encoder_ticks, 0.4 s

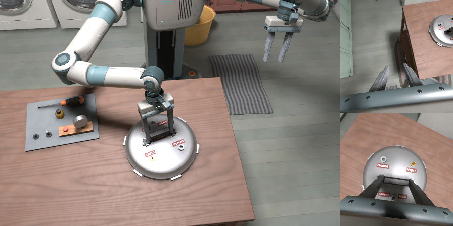R joints 83 39 -75 106 -108 92 53, 668 -192 84, 31 3 -95, 18 -98 3, 87. L joints 83 58 -45 126 -86 110 56, 517 310 244, 34 -10 -93, -16 -99 5, 52. Torso joints 573. Base. Camera 1211 -301 1109, -52 14 -85, 22 97 3
2994,2497,1189,3255,818,3094,2652,87,2987,2711,1541,3487,1066,3300,2690,52,573,0,0,2048

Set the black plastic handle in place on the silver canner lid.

2997,2421,1182,3241,798,3130,2783,77,2987,2712,1541,3487,1066,3299,2689,52,573,0,0,2048
